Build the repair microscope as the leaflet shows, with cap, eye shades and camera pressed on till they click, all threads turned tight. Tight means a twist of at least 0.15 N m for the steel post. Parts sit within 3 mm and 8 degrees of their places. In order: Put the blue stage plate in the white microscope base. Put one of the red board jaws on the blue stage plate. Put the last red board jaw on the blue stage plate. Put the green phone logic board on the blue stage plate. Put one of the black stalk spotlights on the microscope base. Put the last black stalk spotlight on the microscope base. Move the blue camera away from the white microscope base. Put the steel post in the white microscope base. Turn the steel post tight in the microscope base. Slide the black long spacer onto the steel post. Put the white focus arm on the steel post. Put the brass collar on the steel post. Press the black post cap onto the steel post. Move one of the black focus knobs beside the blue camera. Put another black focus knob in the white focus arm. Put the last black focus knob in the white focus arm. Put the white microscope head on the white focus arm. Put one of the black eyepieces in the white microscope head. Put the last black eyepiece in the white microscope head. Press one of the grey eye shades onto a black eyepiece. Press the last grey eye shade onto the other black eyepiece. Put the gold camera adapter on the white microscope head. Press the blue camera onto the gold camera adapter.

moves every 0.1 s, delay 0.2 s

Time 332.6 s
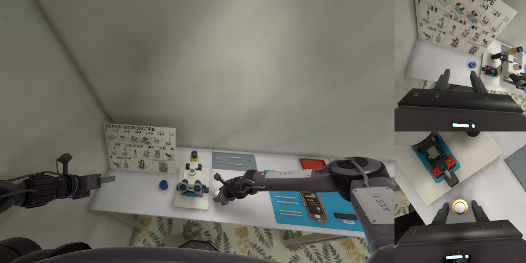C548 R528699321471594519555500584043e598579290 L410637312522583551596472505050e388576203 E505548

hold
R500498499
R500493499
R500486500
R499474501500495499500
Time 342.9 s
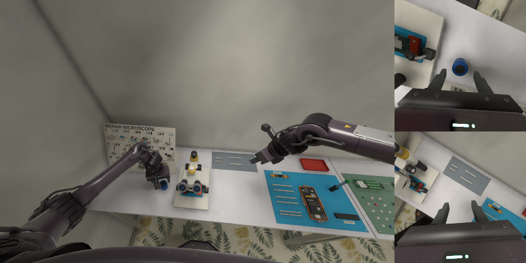C548 R567637341484595528584498554053e625544269 L451691333500600500402500480067e409605272 E505548

L500514498
L500518498
L500520499
L500519499
L500514499
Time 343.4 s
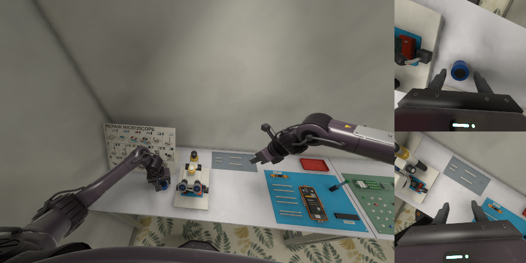C548 R567637341484595528584498554053e625544269 L451699333500600500402500480067e411607272 E505548

L499509499
L499504499
hold
hold
hold
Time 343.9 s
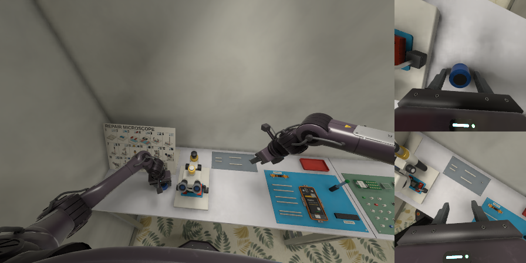C548 R567637341484595528584498554053e625544269 L451704333500600500402500480067e412608272 E505548

L499499499500500501460
L500499499500500500460
L500500499500500500460
hold
hold
L500499499501500500460
